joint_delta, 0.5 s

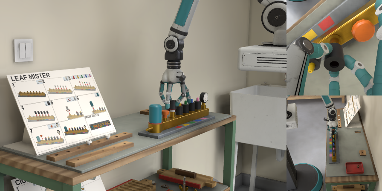R joints 2 38 122 0 21 8, 486 -13 125, 0 0 -100, 98 -18 0, 25, tips 0 -19 145, 90 -29 145, 12 17 146, -13 18 147, -89 -29 145. Torso joints 859. Camera -163 1670 441, 42 -89 -16, -90 -43 1

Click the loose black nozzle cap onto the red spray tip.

R500520494500486500485t500528480i499500500m481479483r519475480l500500500
